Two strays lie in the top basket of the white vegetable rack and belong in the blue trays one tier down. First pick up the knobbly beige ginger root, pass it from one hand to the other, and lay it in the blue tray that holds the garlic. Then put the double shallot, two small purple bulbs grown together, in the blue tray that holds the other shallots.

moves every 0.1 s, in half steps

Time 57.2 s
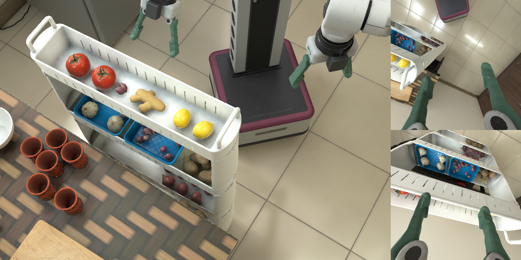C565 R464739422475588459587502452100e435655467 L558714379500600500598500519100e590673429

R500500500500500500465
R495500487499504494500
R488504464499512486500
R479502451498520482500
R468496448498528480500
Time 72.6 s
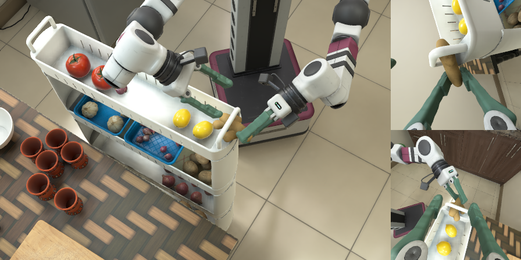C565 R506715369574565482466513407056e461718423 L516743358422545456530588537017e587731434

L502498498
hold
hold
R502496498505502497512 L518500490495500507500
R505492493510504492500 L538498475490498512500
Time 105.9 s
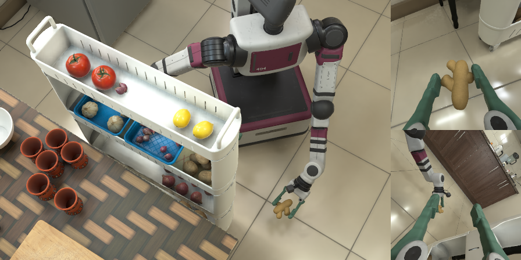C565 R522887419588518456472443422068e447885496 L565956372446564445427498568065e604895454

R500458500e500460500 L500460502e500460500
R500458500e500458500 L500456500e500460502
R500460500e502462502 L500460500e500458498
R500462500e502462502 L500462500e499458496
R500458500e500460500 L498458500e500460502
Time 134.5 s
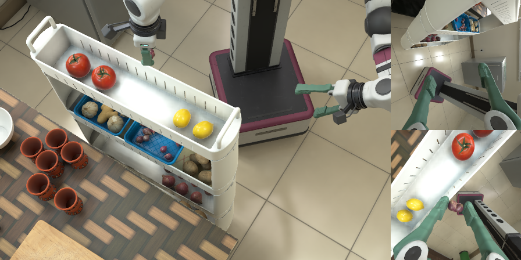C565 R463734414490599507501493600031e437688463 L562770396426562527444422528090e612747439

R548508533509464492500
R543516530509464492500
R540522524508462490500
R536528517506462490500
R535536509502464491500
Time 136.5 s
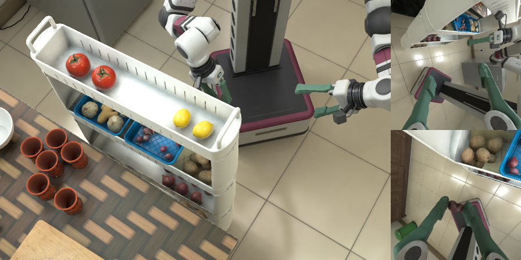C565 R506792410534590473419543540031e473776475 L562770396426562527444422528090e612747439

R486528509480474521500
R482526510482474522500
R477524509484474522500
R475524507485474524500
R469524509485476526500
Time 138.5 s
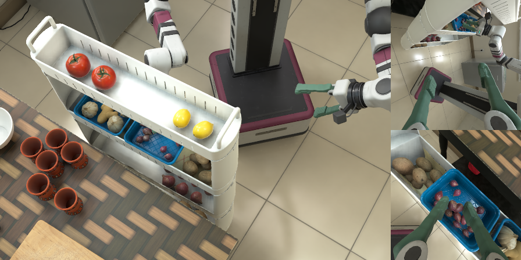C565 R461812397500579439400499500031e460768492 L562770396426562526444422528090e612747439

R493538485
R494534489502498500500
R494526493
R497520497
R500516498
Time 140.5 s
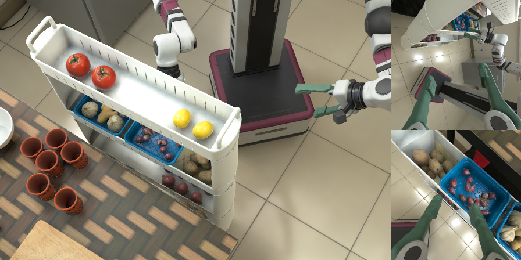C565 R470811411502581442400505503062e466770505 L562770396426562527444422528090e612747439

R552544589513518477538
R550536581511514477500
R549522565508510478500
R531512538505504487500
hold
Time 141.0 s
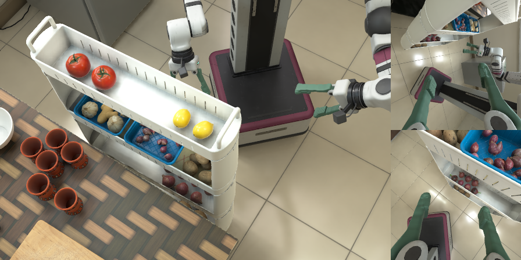C565 R482818430510585448404521516100e482771520 L562770396426562527444422528090e612747439

R500502502502500498500
hold
R500500500
hold
hold
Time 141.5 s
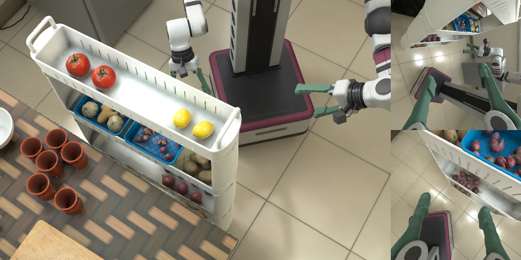C565 R482818430511585449404522516100e481770520 L562770396426562527444422528090e612747439

hold
hold
hold
hold
hold
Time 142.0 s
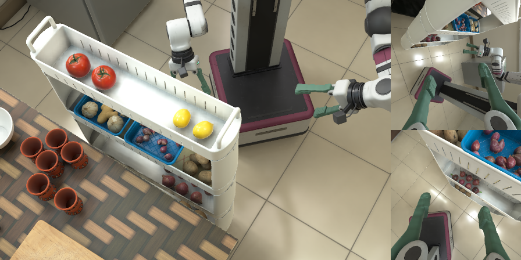C565 R482818430511585449404522516100e481770520 L562770396426562527444422528090e612747439

hold
hold
hold
hold
hold
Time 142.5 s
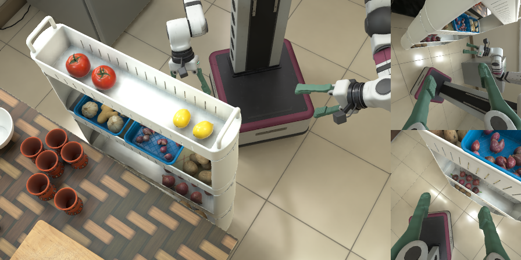C565 R482818430511585449404522516100e481770520 L562770396426562527444422528090e612747439

done
